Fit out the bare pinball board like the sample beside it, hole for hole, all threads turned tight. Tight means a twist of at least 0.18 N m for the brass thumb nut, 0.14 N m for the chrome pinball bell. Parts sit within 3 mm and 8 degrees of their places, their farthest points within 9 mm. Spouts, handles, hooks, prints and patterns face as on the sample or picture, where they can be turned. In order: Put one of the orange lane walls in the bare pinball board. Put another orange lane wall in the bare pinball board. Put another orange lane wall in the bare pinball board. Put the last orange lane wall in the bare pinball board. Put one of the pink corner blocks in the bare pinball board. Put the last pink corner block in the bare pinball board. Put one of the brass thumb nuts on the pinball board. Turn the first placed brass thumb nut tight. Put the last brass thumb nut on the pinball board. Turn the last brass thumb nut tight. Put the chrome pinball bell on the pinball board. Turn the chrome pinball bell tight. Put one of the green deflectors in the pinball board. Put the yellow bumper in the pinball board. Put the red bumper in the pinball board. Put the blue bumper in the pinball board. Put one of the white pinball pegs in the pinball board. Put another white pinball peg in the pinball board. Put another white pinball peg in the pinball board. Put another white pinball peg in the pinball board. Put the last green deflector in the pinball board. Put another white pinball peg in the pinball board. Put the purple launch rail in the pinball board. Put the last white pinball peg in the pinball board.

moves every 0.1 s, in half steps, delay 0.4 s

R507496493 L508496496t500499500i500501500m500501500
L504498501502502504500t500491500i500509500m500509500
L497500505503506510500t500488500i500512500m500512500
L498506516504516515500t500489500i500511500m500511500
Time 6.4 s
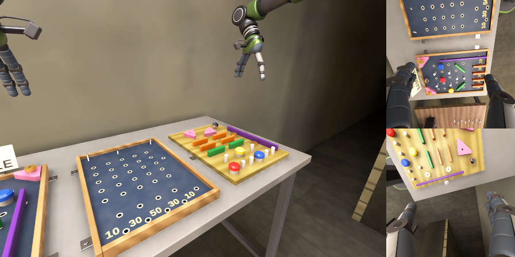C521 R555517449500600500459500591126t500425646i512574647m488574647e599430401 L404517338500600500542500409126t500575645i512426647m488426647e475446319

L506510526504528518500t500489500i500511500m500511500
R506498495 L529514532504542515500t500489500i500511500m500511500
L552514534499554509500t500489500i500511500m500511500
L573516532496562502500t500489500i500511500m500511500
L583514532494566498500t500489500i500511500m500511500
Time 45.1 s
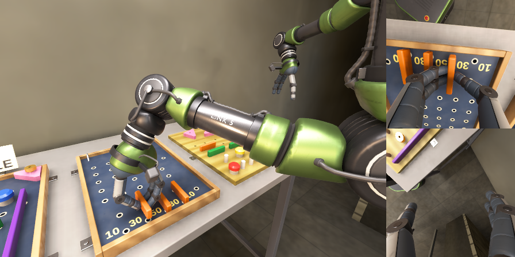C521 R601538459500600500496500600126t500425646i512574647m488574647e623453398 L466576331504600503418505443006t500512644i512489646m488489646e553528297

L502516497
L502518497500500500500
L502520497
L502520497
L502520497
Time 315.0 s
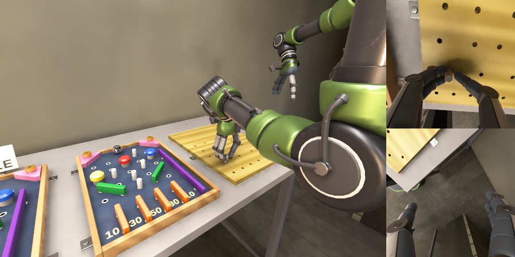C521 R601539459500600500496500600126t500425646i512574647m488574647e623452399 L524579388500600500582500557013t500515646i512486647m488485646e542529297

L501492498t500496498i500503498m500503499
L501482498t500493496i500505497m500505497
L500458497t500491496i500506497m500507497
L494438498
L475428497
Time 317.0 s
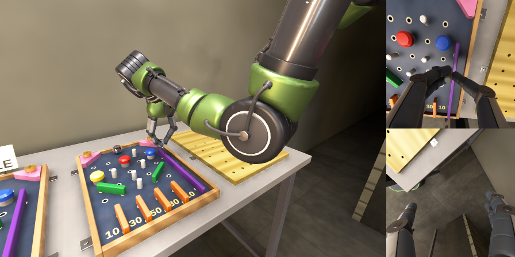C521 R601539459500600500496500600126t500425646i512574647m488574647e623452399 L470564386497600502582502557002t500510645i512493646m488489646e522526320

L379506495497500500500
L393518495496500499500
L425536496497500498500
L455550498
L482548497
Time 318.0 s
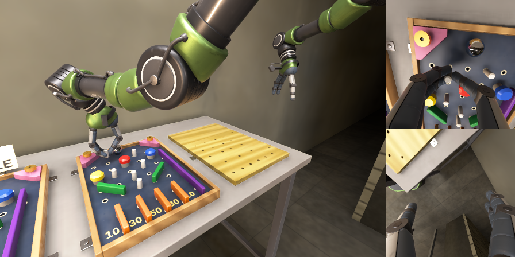C521 R600539459500600500496500600126t500425646i512574647m488574647e623452399 L423573384497600498582504557002t500510645i512493646m488489646e487508333

Lm500506498
hold
hold
L504496498
L504494498
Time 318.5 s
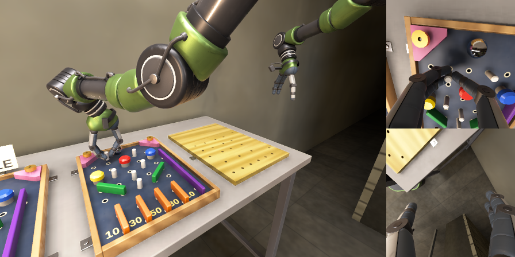C521 R601539459500600500496500600126t500425646i512574647m488574647e623452399 L423575384496600498582505557002t500510645i512493646m488489646e487508334

hold
hold
hold
hold
L503502500501500498500
L503508500
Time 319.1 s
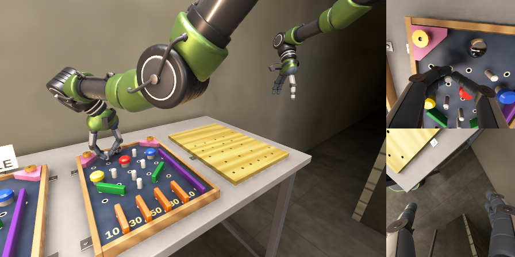C521 R601539459500600500496500600126t500425646i512574647m488574647e623452399 L423574384496600498582505557002t500510645i512493646m488489646e487508334

L503510500502500497500
L502510497
L502510497
L502510497
L501510498
L504510498
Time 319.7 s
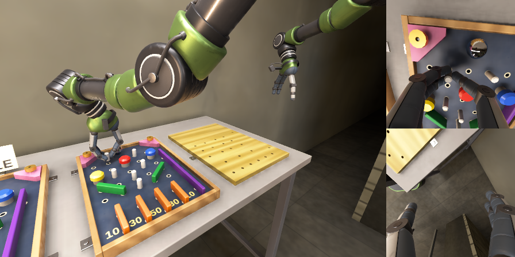C521 R601539459500600500496500600126t500425646i512574647m488574647e623452399 L424576385498600499582503557002t500510645i512493646m488489646e486507334

L504510498
L504512498t500494498i500502500m500508497
L502514497
L502514497t500493497i500503499m500509496
L502516497i500503499
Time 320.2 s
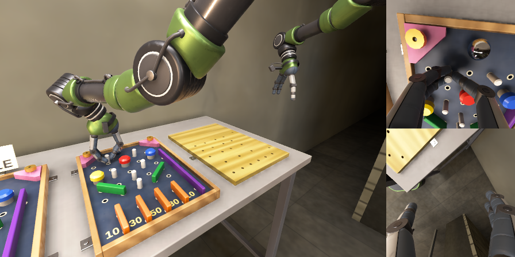C521 R601539459500600500496500600126t500425646i512574647m488574647e623452399 L423578385498600499582502557002t500510645i512493646m488489646e485506334

L504516498m500508497
L501498498m500507498
L501494498
hold
hold
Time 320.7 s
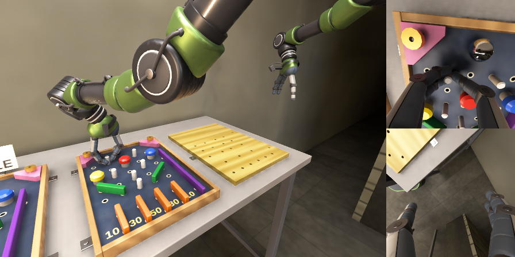C521 R601539459500600500496500600126t500425646i512574647m488574647e623452399 L423580385498600499582503557001t500509645i512493646m488490645e485506334

hold
hold
L504496498t500495498m500506498
L504494498t500498499i500501500m500503499
Lt500501500i500499500m500499500
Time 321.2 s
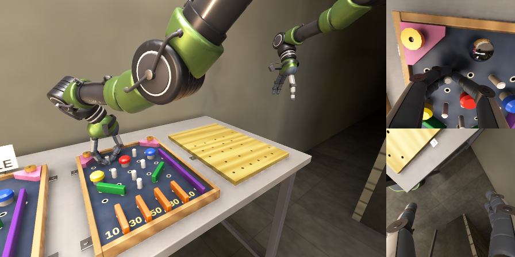C521 R600539459500600500496500600126t500425646i512574647m488574647e623452399 L423580385498600499582502557001t500510645i512493646m488489646e485506334

Lt500502500i500498500m500498500
Lt500503500i500497500m500497500
L502496497t500504500i500495500m500496500
Lt500505500i500491500m500494500
Lt500505500i500490500m500494500
Li500491500m500497501
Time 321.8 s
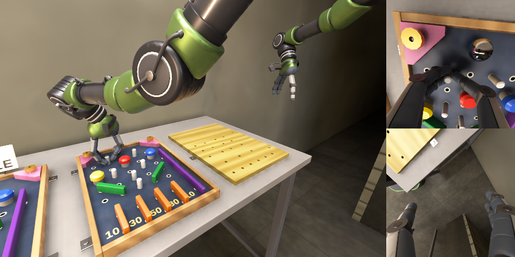C521 R600539459500600500496500600126t500425646i512574647m488574647e623452399 L423580385498600499582502557005t500511645i512492646m488487646e485506334

Lt500505500i500494500m500497500
L501490498t500513500i500489500m500490500
L504480498t500520501i500483500m500482500
L504460498t500526500i500476500m500475500
L505440496t500522500i500478500m500478500
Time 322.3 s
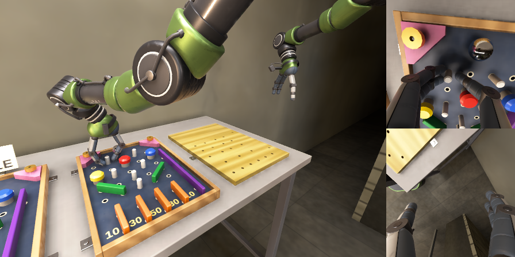C521 R601539459500600500496500600126t500425646i512574647m488574647e623452399 L423579384498600499582502557018t500517645i512482646m488481646e485506334

L510424497502500504500
L522416496506500509500i500493500
L551420494513500516500
L580428491517500522500
L608448486517500517500
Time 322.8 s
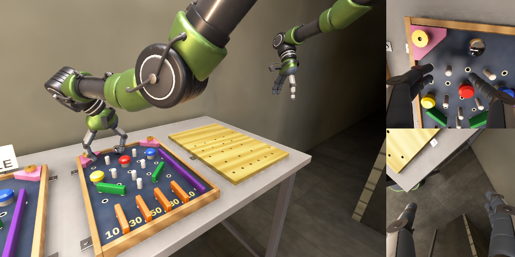C521 R601539459500600500496500600126t500425646i512574647m488574647e623452399 L424572384498600499582503557072t500545645i512456647m488456647e486508334

L624466487512500511500
L631486488508500503500
L631496488504500498500
L630500486502502494500
L629498488501502491500
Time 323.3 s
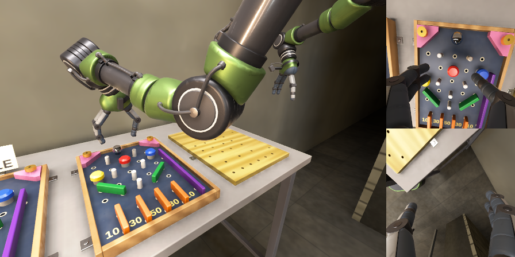C521 R601539459500600500496500600126t500425646i512574647m488574647e623452399 L438557383485598509581507558080t500549645i512452647m488452646e502519326

L630498489500502490500
L630498489498500489500
L631500488494500488500
L629498488490500486500
L629498488488500486500
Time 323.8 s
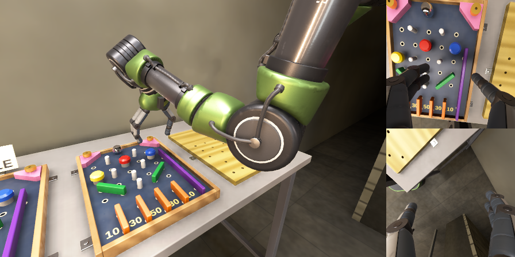C521 R601539459500600500496500600126t500425646i512574647m488574647e623452399 L467556381487598512582504557080t500549645i512452647m488452646e523527316

L625498490486500488500
L615500490488500489500
L599500492491500491500
L569500492
L541498494
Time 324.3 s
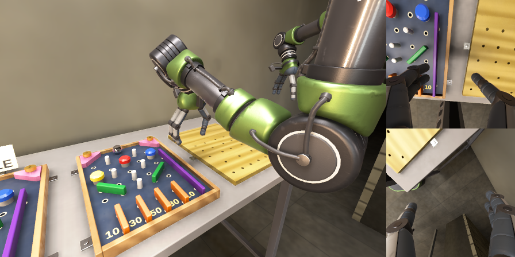C521 R601539459500600500496500600126t500425646i512574647m488574647e623452399 L496556379496600505582501557080t500549645i512452647m488452646e537529307

L518498496
hold
hold
hold
hold
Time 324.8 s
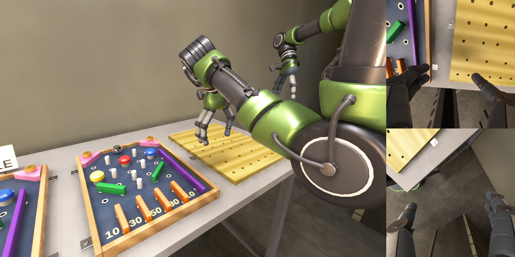C521 R601539459500600500496500600126t500425646i512574647m488574647e623452399 L513556378500600500582500557080t500549645i512452647m488452646e543529299

hold
L501500498
hold
hold
L501500498
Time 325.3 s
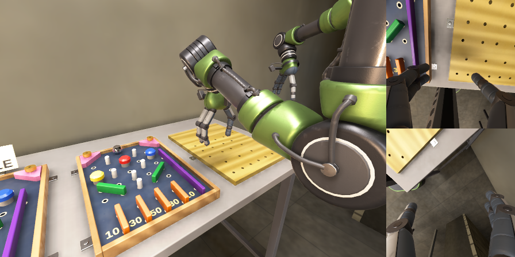C521 R601539459500600500496500600126t500425646i512574647m488574647e623452399 L513556378500600500582500557080t500549645i512452647m488452646e543529299

hold
hold
hold
hold
hold
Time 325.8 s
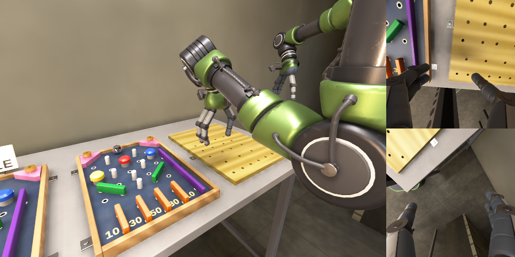C521 R601539459500600500496500600126t500425646i512574647m488574647e623452399 L513556378500600500582500557080t500549645i512452647m488452646e543529299

done
